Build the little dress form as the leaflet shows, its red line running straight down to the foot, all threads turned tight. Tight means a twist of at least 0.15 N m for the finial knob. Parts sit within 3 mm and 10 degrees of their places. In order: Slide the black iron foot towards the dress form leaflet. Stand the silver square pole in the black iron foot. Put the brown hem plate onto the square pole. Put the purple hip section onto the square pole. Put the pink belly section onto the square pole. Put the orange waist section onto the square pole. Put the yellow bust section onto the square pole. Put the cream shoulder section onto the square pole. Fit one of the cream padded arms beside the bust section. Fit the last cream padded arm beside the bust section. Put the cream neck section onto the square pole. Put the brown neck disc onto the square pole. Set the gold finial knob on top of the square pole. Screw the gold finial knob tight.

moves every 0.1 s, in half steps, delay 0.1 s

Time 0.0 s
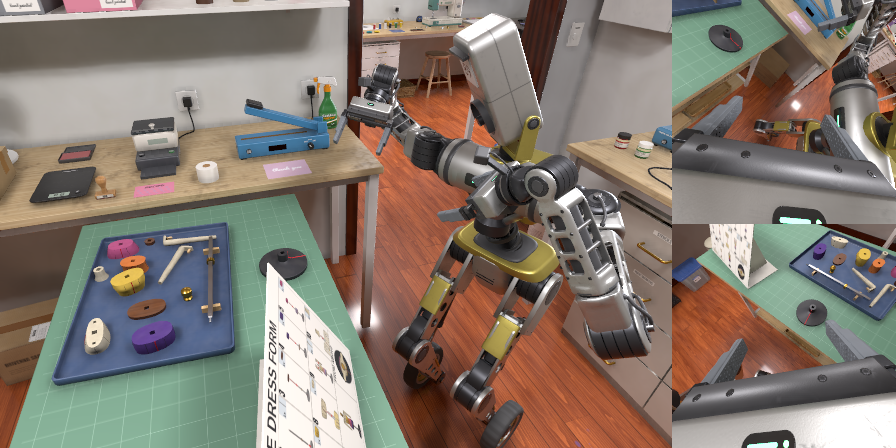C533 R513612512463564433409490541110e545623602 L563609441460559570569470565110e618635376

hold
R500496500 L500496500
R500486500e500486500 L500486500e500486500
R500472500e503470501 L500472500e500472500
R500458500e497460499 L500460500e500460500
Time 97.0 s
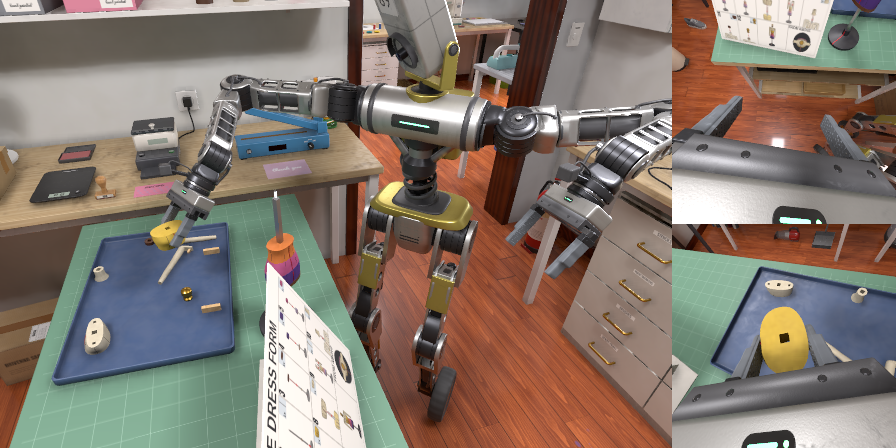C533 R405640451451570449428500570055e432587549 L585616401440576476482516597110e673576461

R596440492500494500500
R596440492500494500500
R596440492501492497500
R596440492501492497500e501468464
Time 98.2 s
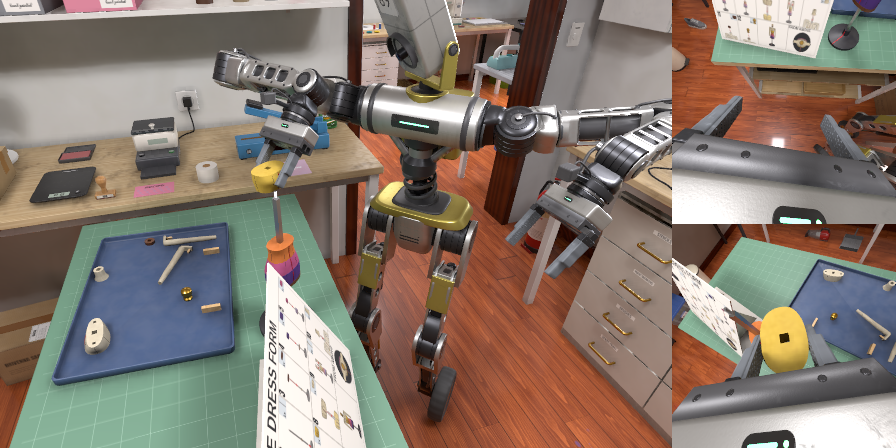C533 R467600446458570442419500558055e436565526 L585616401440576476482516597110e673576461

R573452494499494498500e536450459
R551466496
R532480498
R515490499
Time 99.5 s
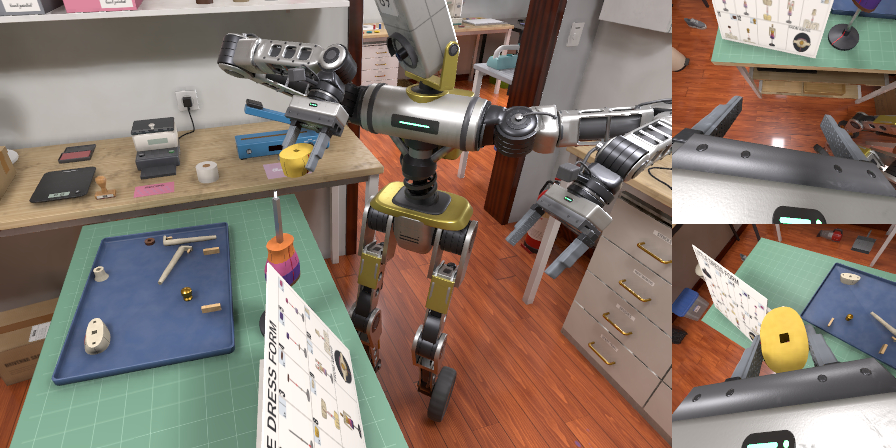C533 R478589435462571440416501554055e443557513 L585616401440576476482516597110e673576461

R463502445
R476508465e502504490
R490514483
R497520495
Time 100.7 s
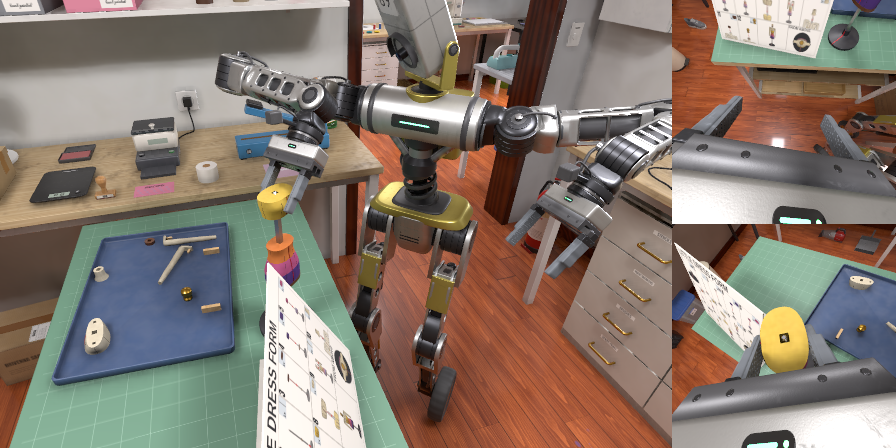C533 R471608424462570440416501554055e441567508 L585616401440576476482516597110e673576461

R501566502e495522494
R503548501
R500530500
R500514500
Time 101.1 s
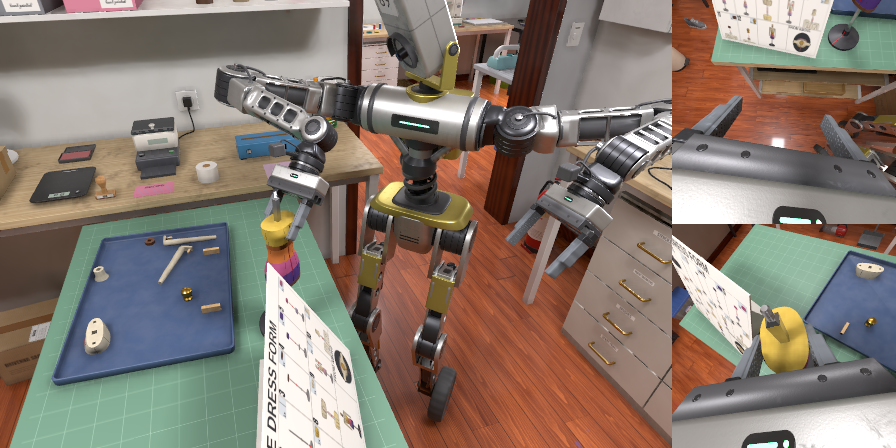C533 R471620424462570440416501554055e440572506 L585616401440576476482516597110e673576461

hold
hold
hold
R500500500500500500514
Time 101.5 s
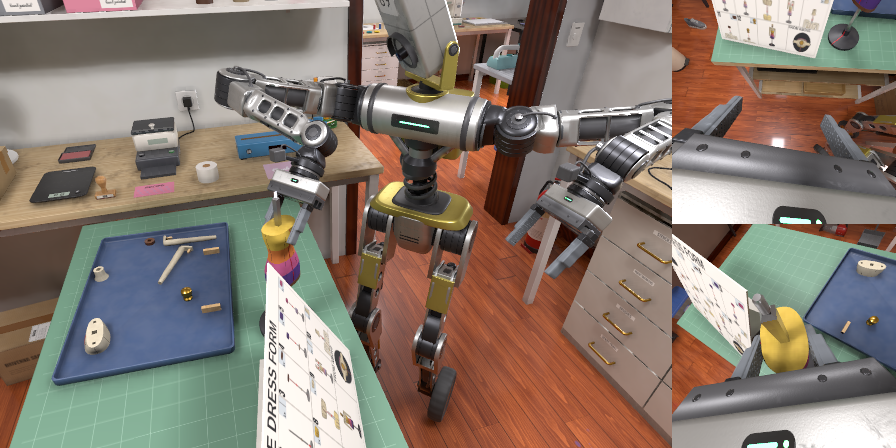C533 R471621424462570440416501554055e440572506 L585616401440576476482516597110e673576461

hold
hold
hold
hold
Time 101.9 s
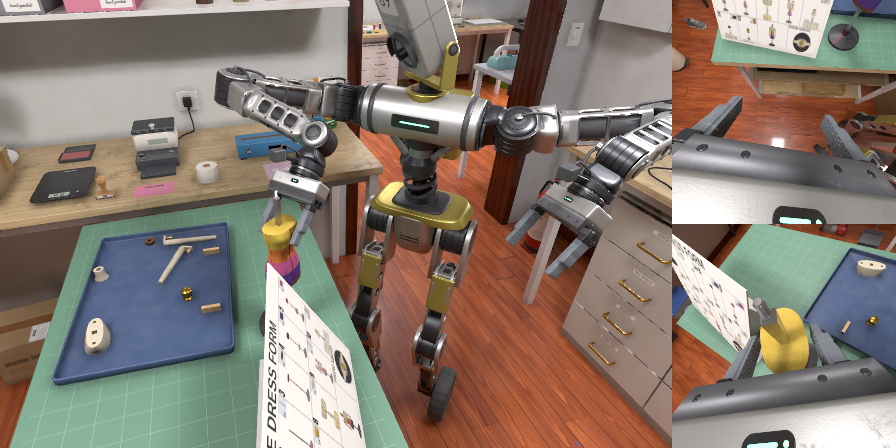C533 R471621424462570440416501554069e440572506 L585616401440576476482516597110e673576461

hold
hold
hold
R509482514
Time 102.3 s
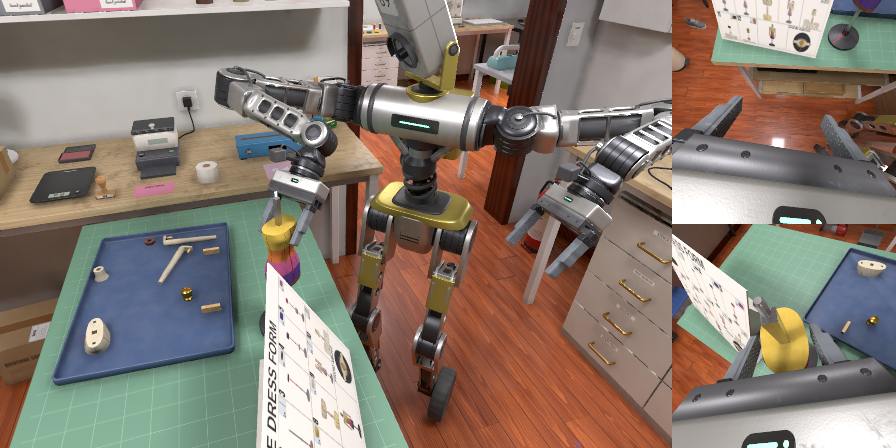C533 R471621424462570440416501554069e440572506 L585616401440576476482516597110e673576461

R518464529
R530452548
R539446559502500499515
R543434557e510454517
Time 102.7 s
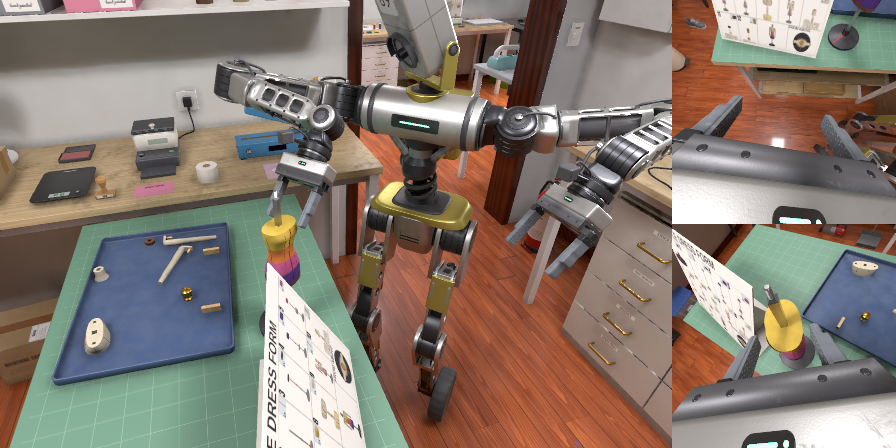C533 R477612433462571440416501554081e440567509 L585616401440576476482516597110e673576461

R540426552500500500521e515448517
R539422544
R534426535501500502508
R528440526
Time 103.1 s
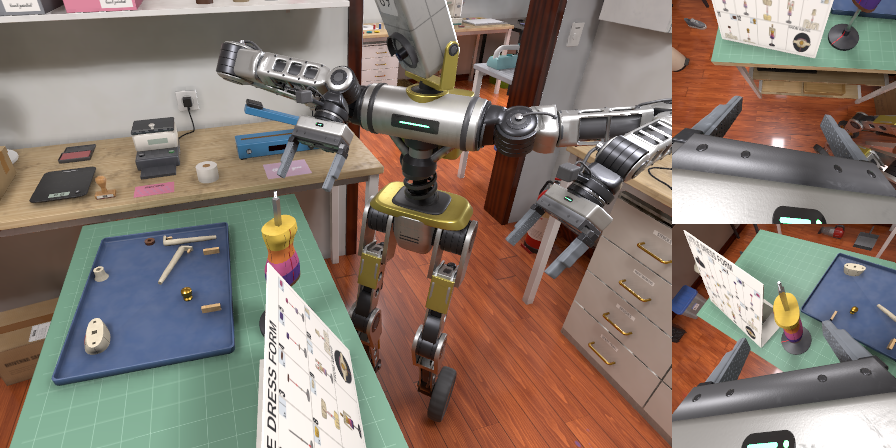C533 R485596443462570440416501554110e443556512 L585616401440576476482516597110e673576461

R520456519
R509478509
hold
R500500500
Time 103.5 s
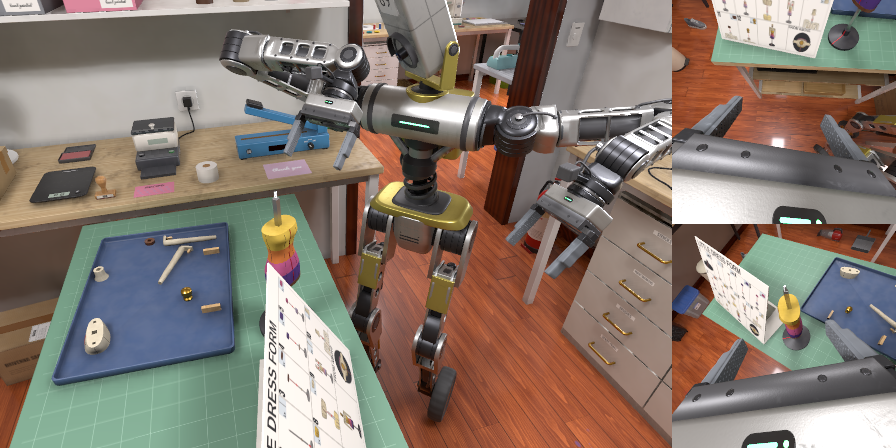C533 R488590446462570440416500554110e445553513 L585616401440576476482516597110e673576461

R500500500
B500500501
B500500510
B500500526
R502500499 L503500501 B500500544
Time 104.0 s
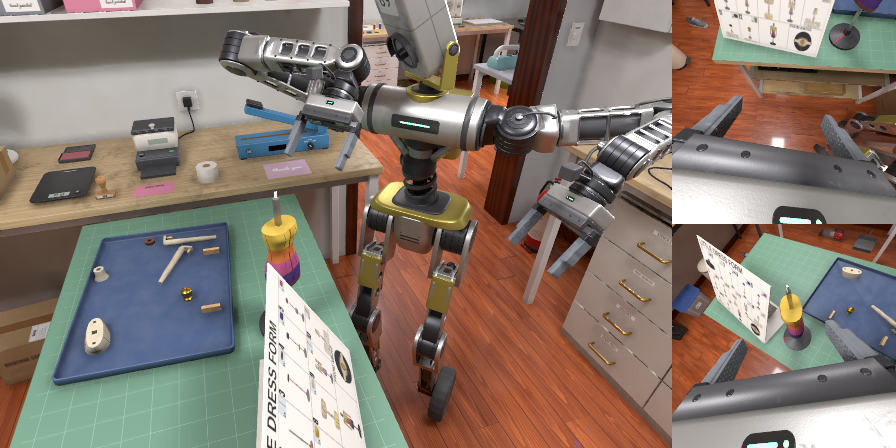C533 R490590443464570439414500551110e445553509 L589616402441576474479516596110e675576465

R504500498 B500500556
B500500561
L500500500 B500500559
B500500551
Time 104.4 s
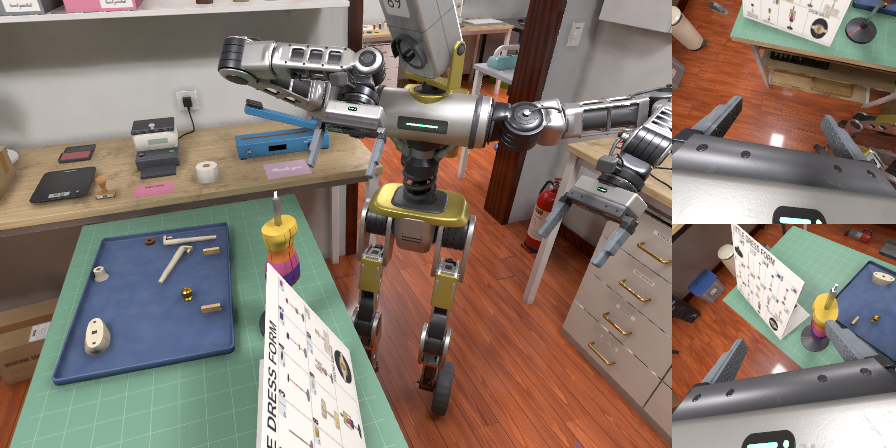C533 R505590432475570433406500535110e450553489 L610616409446576464462516591110e683576487

B500500537
B500500519
R498500501 L497500499
R496500502
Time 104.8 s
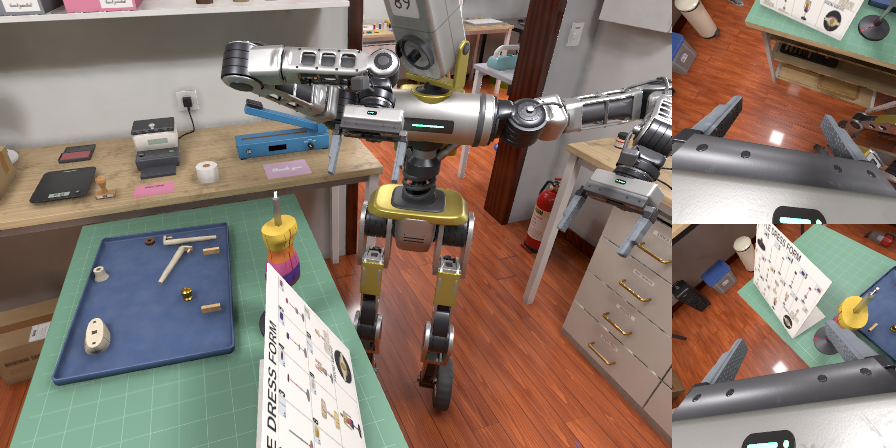C533 R512590428480570432404500528110e452553481 L618616413449576460455516588110e685576496

hold
R500500500 L500500500
hold
hold
R476496496499506494500
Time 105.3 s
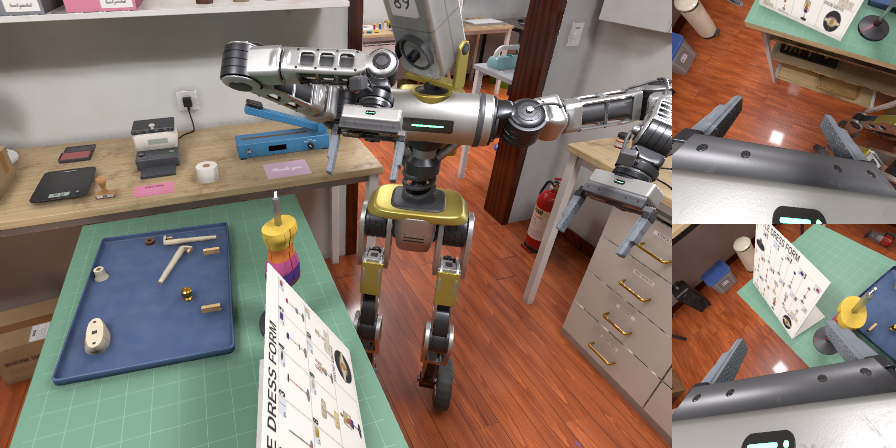C533 R511590429480570432404500529110e452553482 L617616413448576460456516588110e685576495

R448490494498512487500
R423488492496518482500
R408488488494522478500
R398490487494524478500
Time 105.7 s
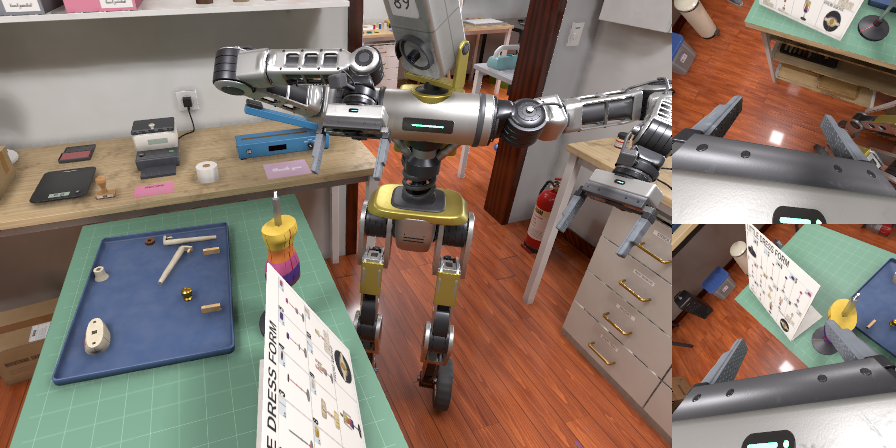C533 R499588427480571432408511538110e442561491 L617616413448576460456516588110e685576495

R394494486494526478500
R392502487493528481500e466540563
R393510489493528486500
R395518488495526489500
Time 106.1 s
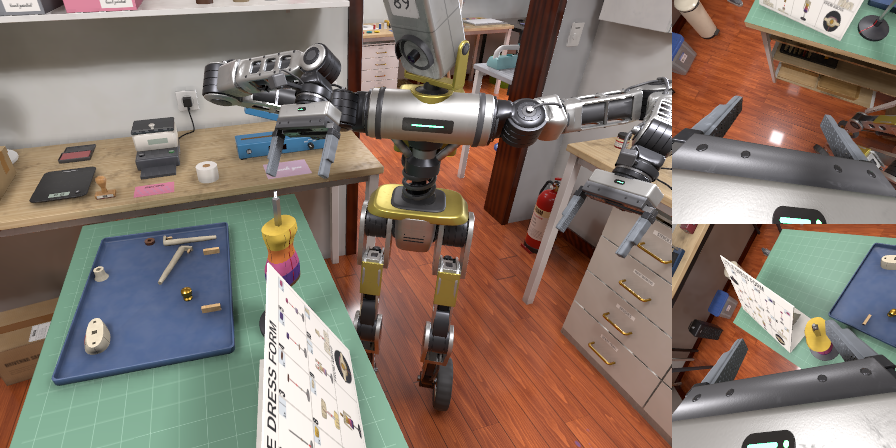C533 R476587424478571433420526554110e433570505 L617616413448576460456516588110e685576495

R396528487495526494500
R397536489495526498500
R400540490496524500500
R402544489496522502500
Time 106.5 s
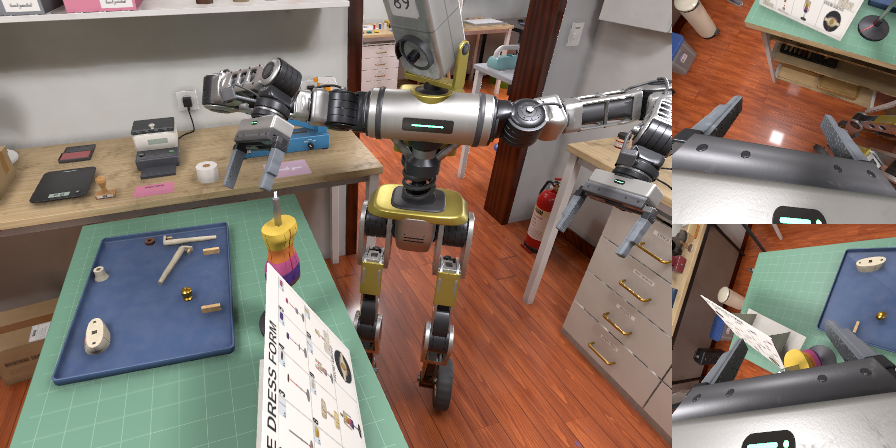C533 R453594421468570436433532567110e430578513 L617616413448576460456516588110e685576495

R402548489497522504500
R404554490498520505500
R407556491498520510500
R410560492501518511500e498512510
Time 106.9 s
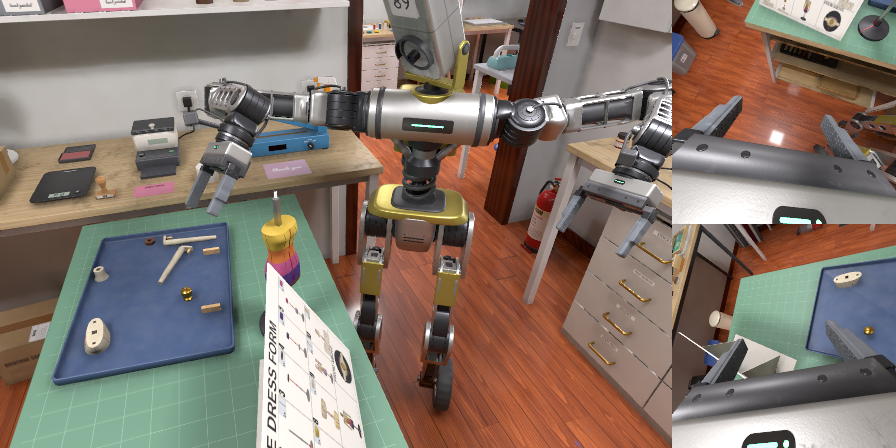C533 R435603419458568440442532575110e429583517 L617616413448576460456516588110e685576495

R412562493501516511500e499510503
R414564492502514513500e500510496
R417570493504514513500e499510494
R421572493504512513500
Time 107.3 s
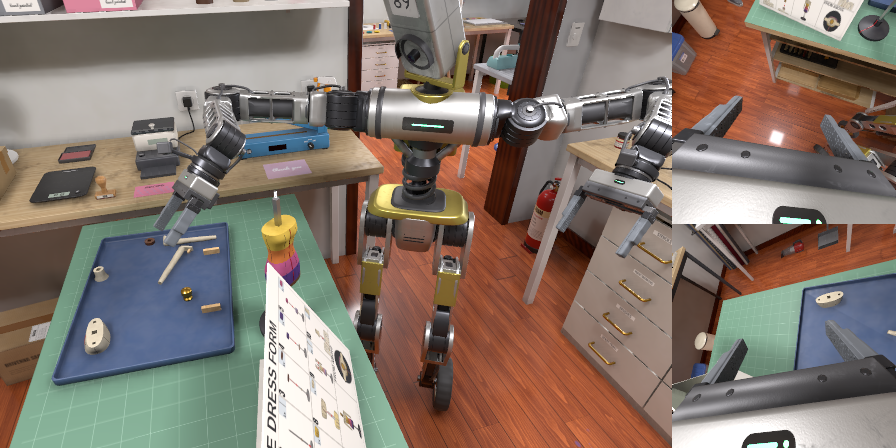C533 R413619417444564447451525583110e429586517 L617616413449576460456516588110e685576495

R426574493504510513500
R428576492505508515500
R428578492507506514500
R430578493507506514500
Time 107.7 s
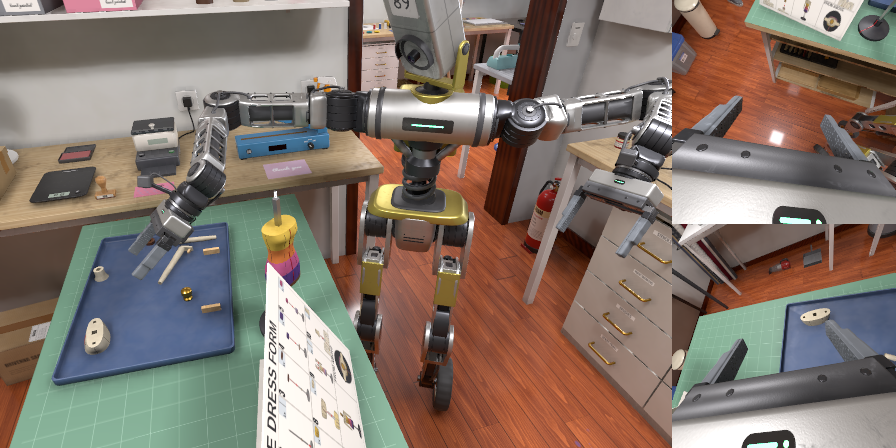C533 R396635416434559454455517587110e429589511 L617616413449576460456516588110e685576495

R432578493507506514500
R434580492507506514500e512524446
R437580493507506514500e516526437
R444570494506504513500
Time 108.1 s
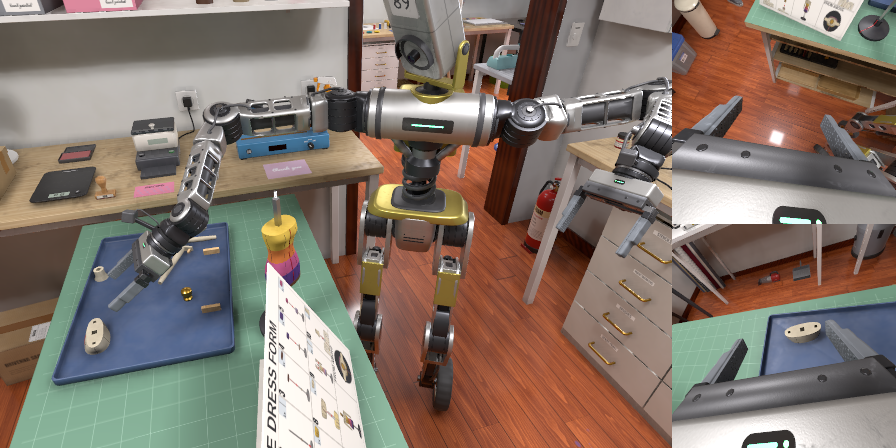C533 R381653415426554461457507590110e432594500 L617616413449576460456516588110e685576495

R455558493505504511500
R471540494503502507500
R485524496502502504500
R493510499
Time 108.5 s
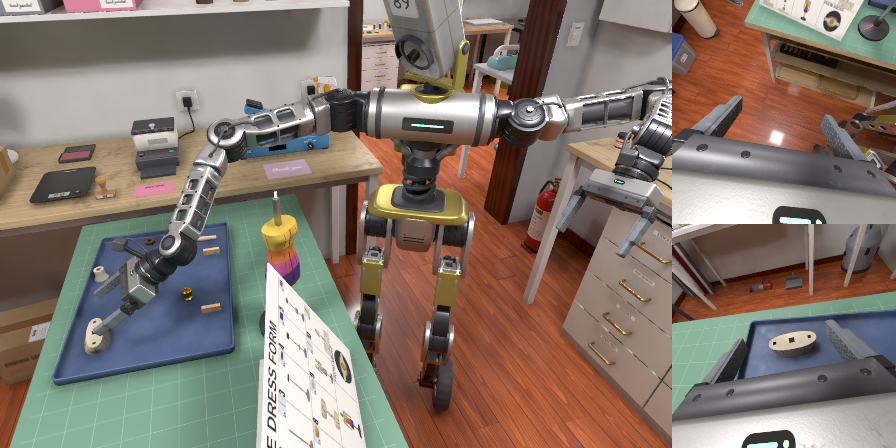C533 R372664414421550464459500591110e435600492 L617616413449576460456516588110e685576495

R499504498500500500500
hold
hold
hold
R492520497
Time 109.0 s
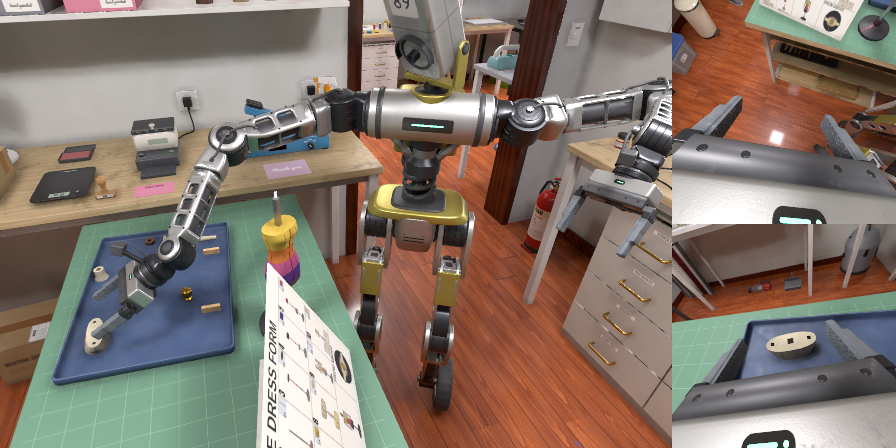C533 R371665414421550465459500591110e435601492 L617616413449576460456516588110e685576495

R482542495
R480554494
R480552494
R485542496
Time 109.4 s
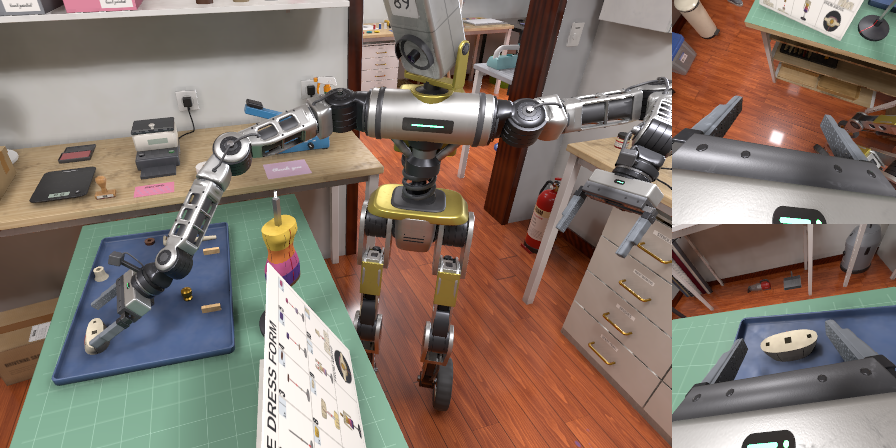C533 R367674413421550465459500591110e441609485 L617616413449576460456516588110e685576495

R489530496
R493514499
R497504499
hold
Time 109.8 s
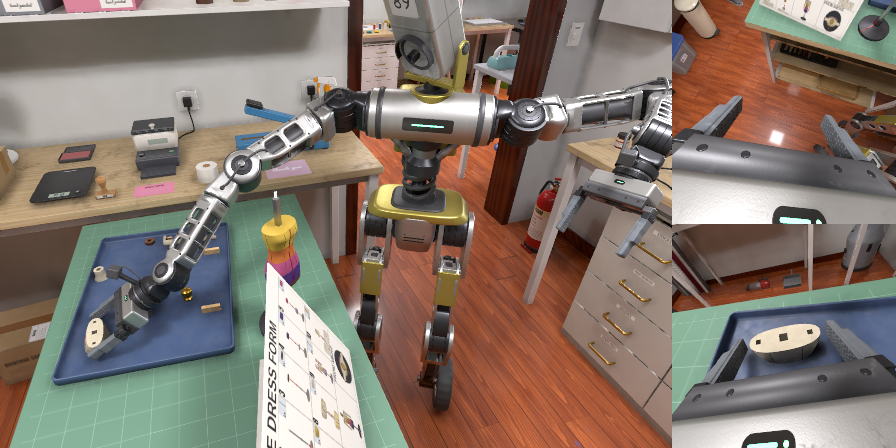C533 R365679412421550465459500591110e444614482 L617616413449576460456516588110e685576495

hold
R500500500500500500477
hold
hold
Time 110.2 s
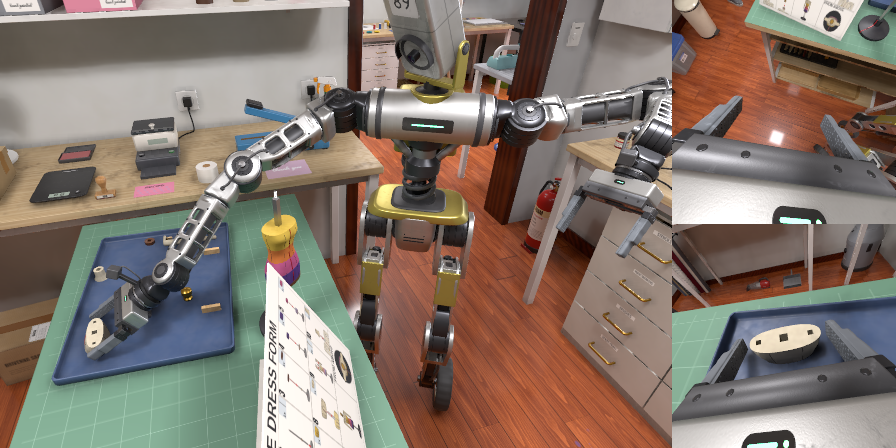C533 R365679412421550465459500591098e445614482 L617616413449576460456516588110e685576495

hold
hold
R500500500500500500497
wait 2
R500476500
R500450500
R503428505505500496500
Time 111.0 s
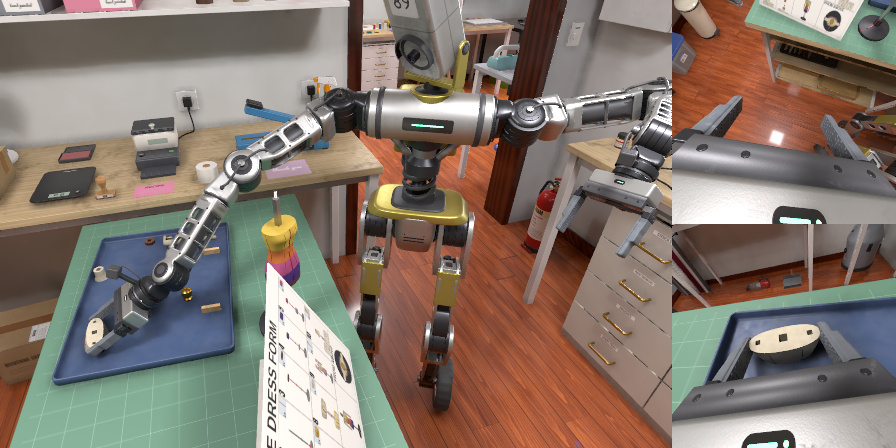C533 R365677412421550465459500591089e443612483 L617616413449576460456516588110e685576495

R511424510511498490500
R519442517518494482500e470436539
R528468522524492475500
R535480521523488474500
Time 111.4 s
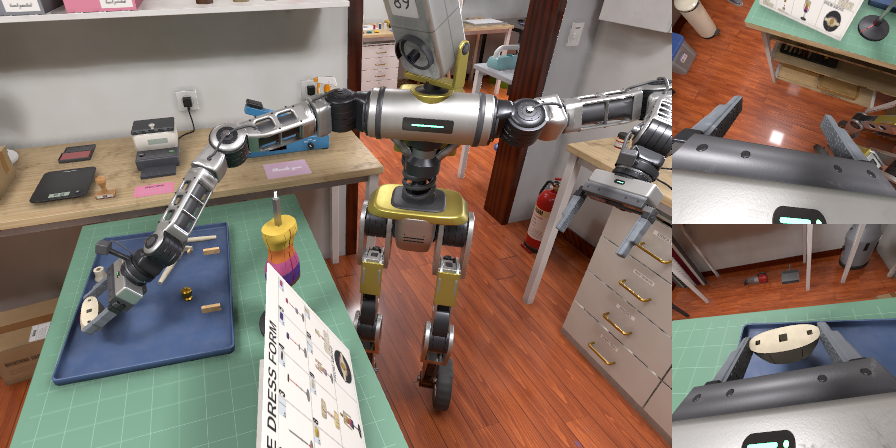C533 R368662415427561468457495590089e435596493 L617616413448576460456516588110e685576495

R539482517521482474500
R544480512519478475500
R547480506517476474500
R548478504513474476500
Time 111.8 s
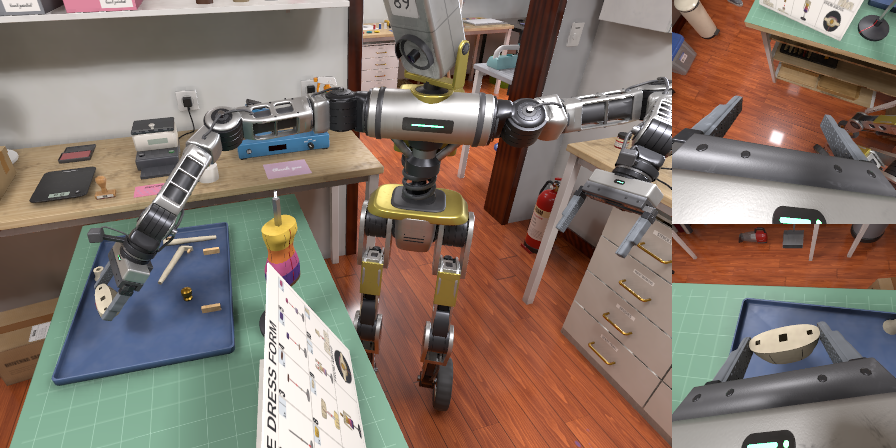C533 R377658418445578470443491582089e432591499 L617616413448576460456516588110e685576495

R550476503509472478500
R552474502506470480500
R551470500505468482500
R551468500503468483500
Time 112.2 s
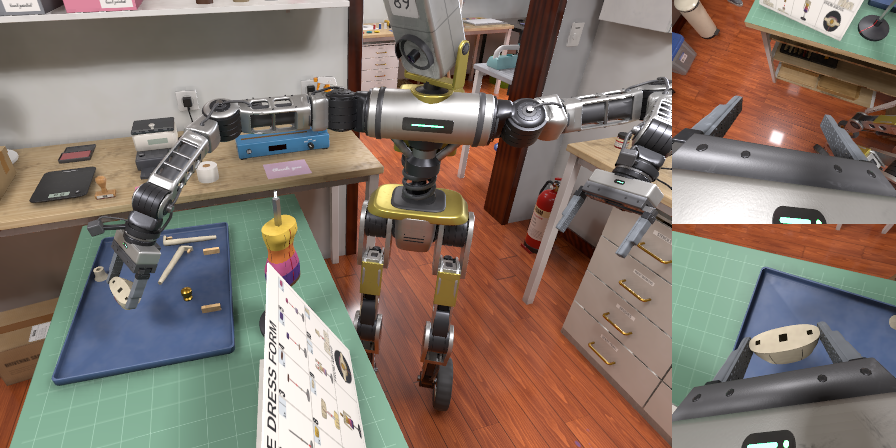C533 R388653419465587466426497567089e430589505 L617616413448576460456516588110e685576495

R553466499500468482500
R554466501499466483500
R553464499498466486500
R551462500496466487500
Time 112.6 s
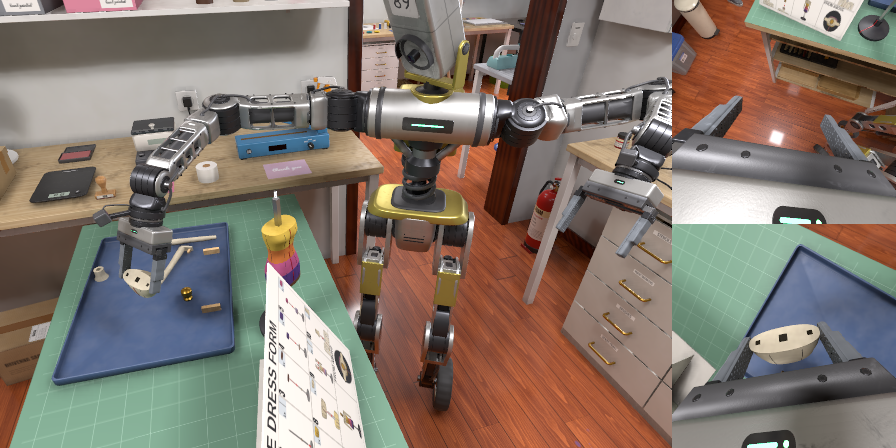C533 R400645419485590459412507547089e429588510 L617616413448576460456516588110e685576495

R552460502494464487500
R550458503492464488500
R550456503490466489500
R549456505489466492500
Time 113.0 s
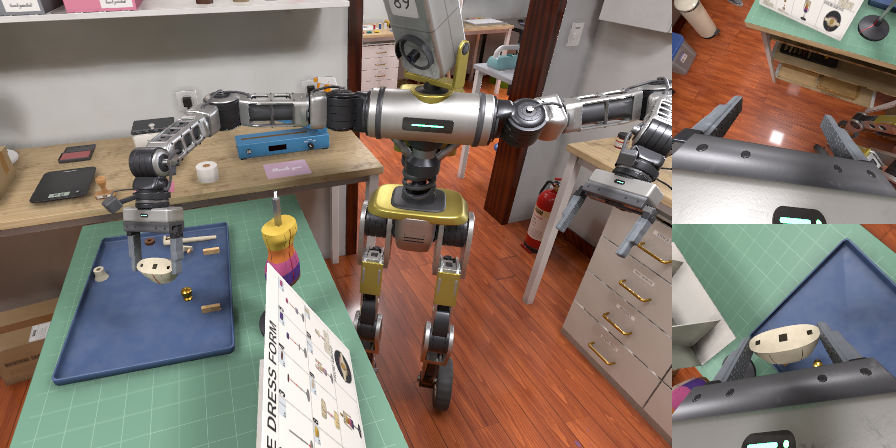C533 R411636419505588454404517522089e429587515 L617616413449576460456516588110e685576495

R548456508488466493500
R546454509486466493500
R546452509486466493500
R545452512484468494500
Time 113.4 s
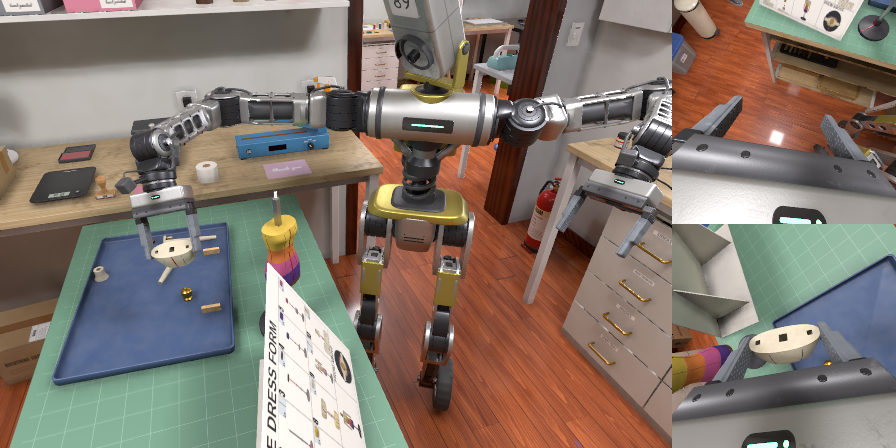C533 R422626421522583449403523495089e429587519 L617616413449576460456516588110e685576495

R544452514482468495500
R541454516482468495500
R541454516482468495500
R542452518480468496500
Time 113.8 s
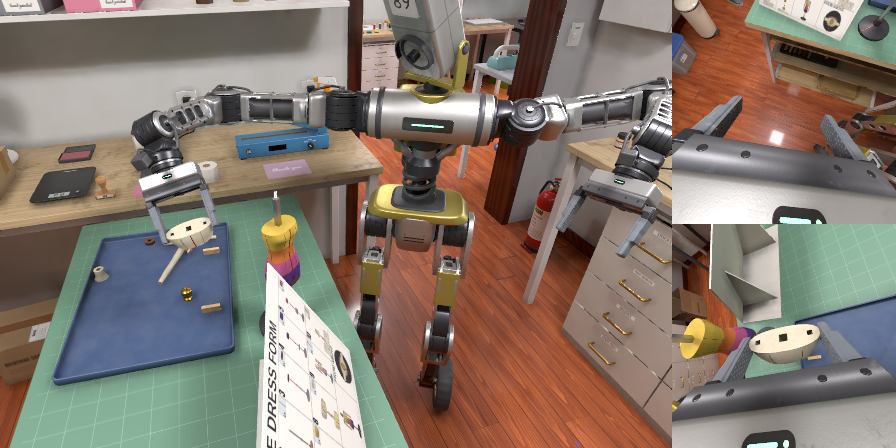C533 R431616424538575446408523468089e429587523 L617616413448576460456516588110e685576495

R541452520480468496500
R539452521479470497500
R539454521479470497500
R539454521479470497500
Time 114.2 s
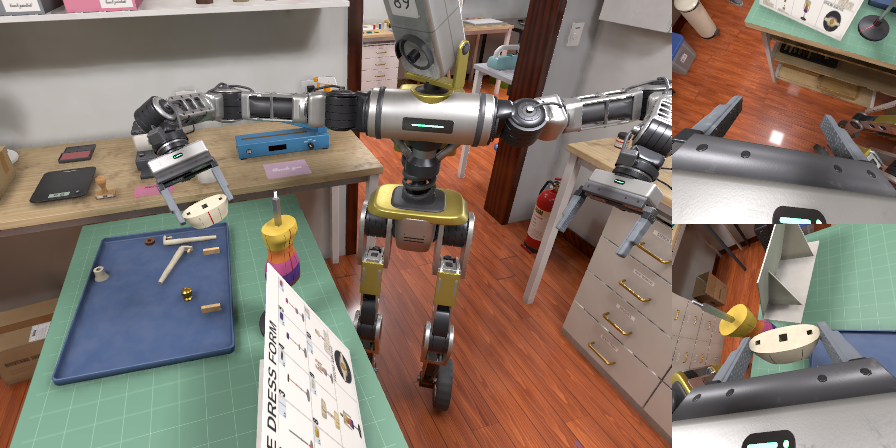C533 R440605429552565445419518445089e429588527 L617616413448576460456516588110e685576495

R538454524479470499500
R536452525478470500500
R536452525479470497500
R533458522481474498500
